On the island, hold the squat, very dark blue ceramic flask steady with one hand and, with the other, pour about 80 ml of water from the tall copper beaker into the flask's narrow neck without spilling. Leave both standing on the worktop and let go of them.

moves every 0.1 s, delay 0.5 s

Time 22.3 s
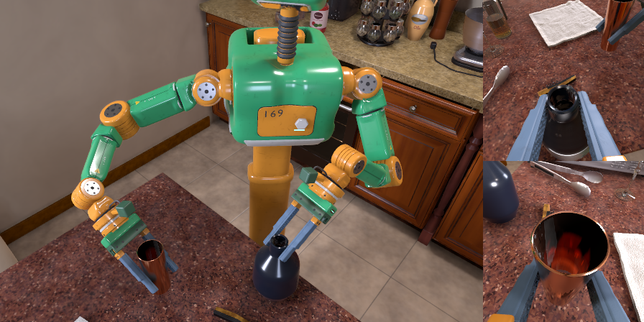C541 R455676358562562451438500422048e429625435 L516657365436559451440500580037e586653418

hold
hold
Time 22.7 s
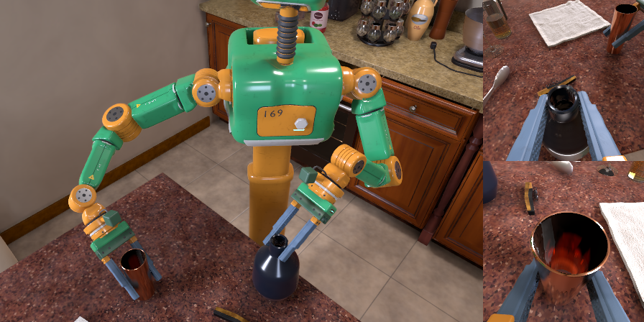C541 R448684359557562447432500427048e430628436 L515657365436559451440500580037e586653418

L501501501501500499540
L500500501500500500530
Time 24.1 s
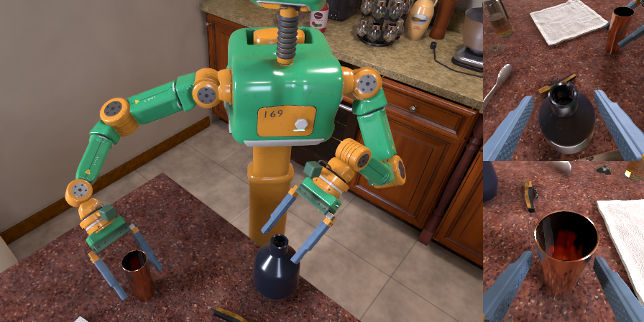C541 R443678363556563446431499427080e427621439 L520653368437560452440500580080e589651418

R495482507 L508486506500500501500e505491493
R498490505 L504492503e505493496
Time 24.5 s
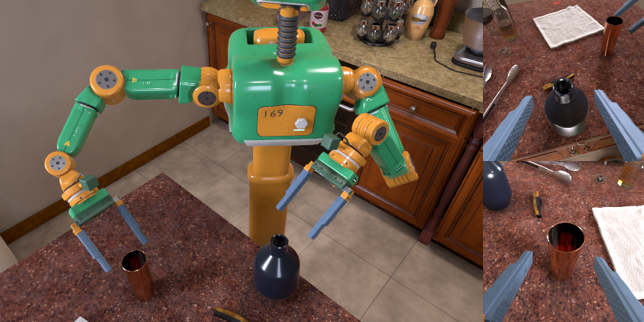C541 R437663369557563447432500427080e427600438 L527642374437560451440501580080e593647414

hold
hold
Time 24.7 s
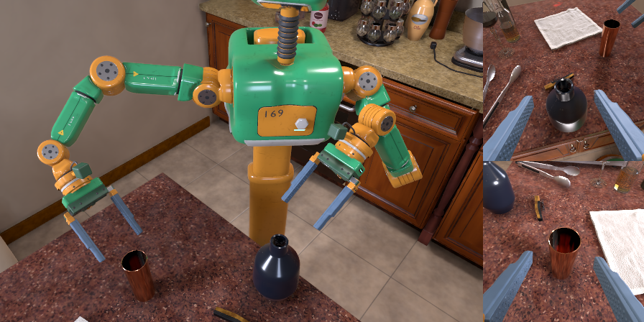C541 R435659370557563447432500427080e427597439 L529638375437560451440501580080e594645413

L502500502
R502499502
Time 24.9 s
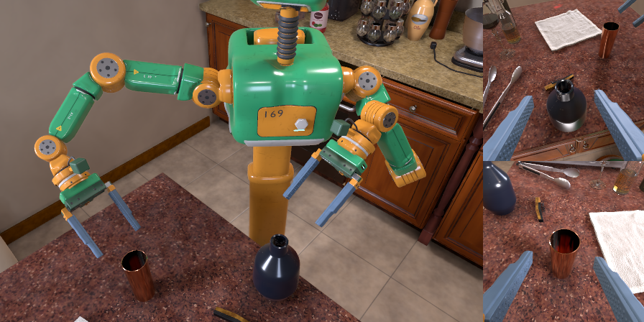C541 R435658371557563447432500427080e428596439 L529638375436560451440500580080e595644412

hold
hold
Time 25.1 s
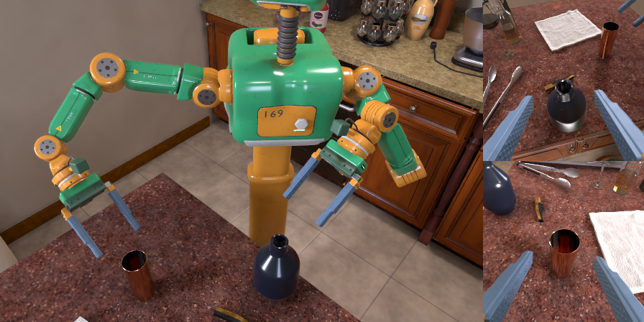C541 R435658371557563447432500427080e428597439 L529638375436560451440500580080e595644412

hold
hold
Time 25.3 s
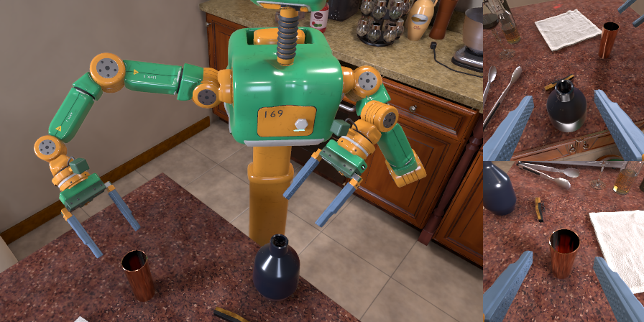C541 R435658371557562447432500427080e428597439 L529638375436560451440500580080e595644412

hold
hold
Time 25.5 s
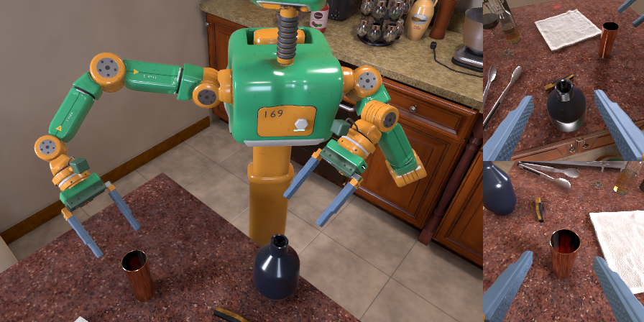C541 R435658371557562447432500427080e428596439 L529638375436560451440500580080e595644412

hold
hold
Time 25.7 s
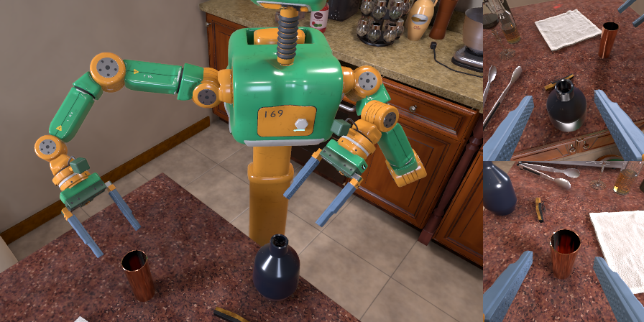C541 R435658371557562447432500427080e428596439 L529638375436560451440500580080e595644412

L501500501
hold
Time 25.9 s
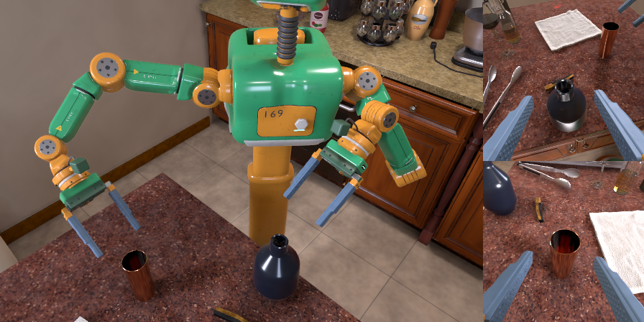C541 R435658371557562447432500427080e428596439 L529638375436560451440500580080e595644412

hold
hold
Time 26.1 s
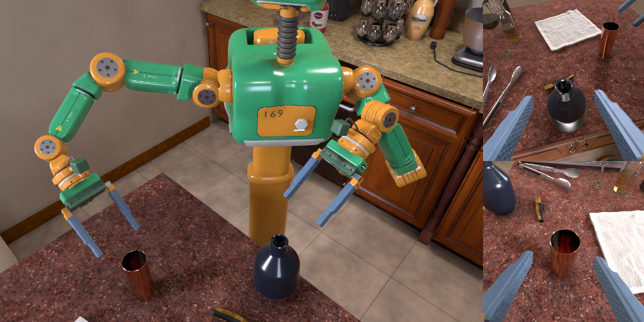C541 R435658371557562447432500427080e428596439 L529638375436560451440500580080e595644412

hold
hold
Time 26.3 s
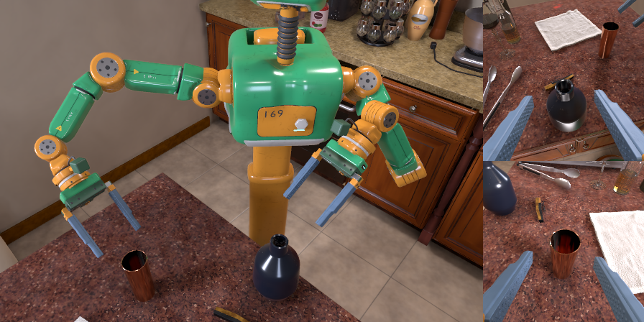C541 R435658371557562447432500427080e428596439 L529638375436560451440500580080e595644412

hold
hold
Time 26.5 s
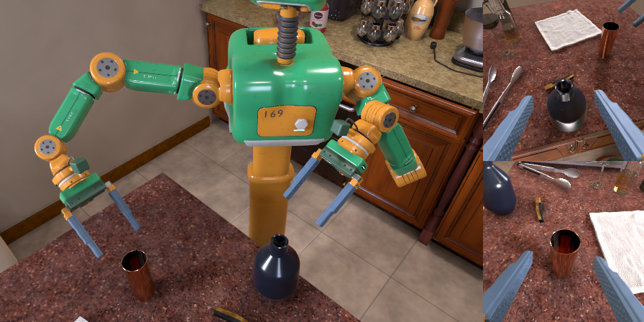C541 R435658371557562447432500427080e428596439 L529638375436560451440500580080e595644412

hold
hold
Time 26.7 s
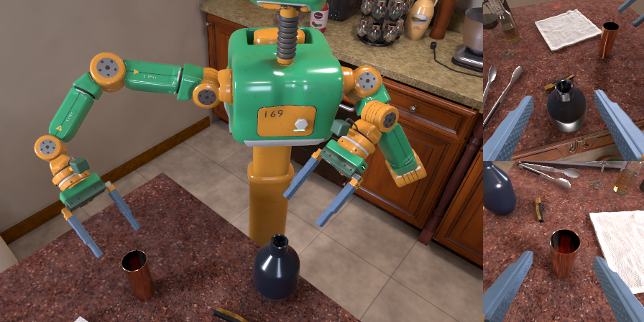C541 R435658371557562447432500427080e428596439 L529638375436560451440500580080e595644412

hold
hold
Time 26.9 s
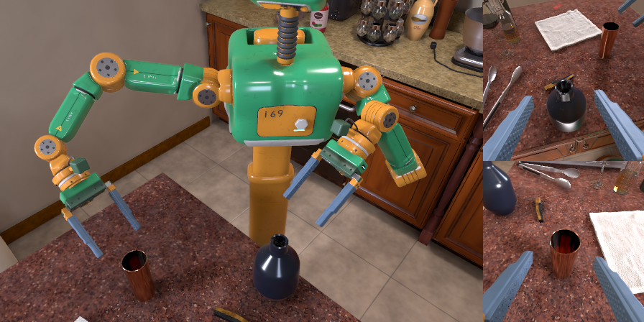C541 R435658371557562447432500427080e428596439 L529638375436560451440500580080e595644412

done
